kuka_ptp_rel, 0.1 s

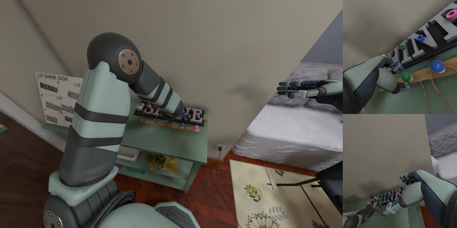R joints 146 61 68 109 35 -24 27, 487 -125 385, -1 95 -31, 96 -8 -26, 81, tips 13 -10 103, 18 89 104, 3 90 105, -11 90 102. L joints 142 4 17 118 40 3 39, 502 237 54, -1 1 -100, -77 -63 0, 33, tips 13 -17 104, 20 -63 105, 5 -63 105, -8 -34 55. Torso joints 683. Base. Camera 126 35 558, 62 31 -72, 44 -90 0

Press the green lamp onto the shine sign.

R: PTP_REL {A1 0.04, A2 0.02, A3 0.02, A4 0.05, A5 0.03, A6 0.01, A7 0.03}
L: PTP_REL {A1 -0.82, A2 0.10, A3 -0.15, A4 0.09, A5 -0.30, A6 1.01, A7 0.16}
L: GRIP(29.8)
L: SET_thumb({thumb_x 0.1, thumb_y 2.4, thumb_z 1.5})
L: SET_index({index_x 0.0, index_y -1.2, index_z 0.5})
L: SET_middle({middle_x 0.0, middle_y -0.1, middle_z 1.4})
L: SET_ring({ring_x 0.0, ring_y 0.0, ring_z 1.8})
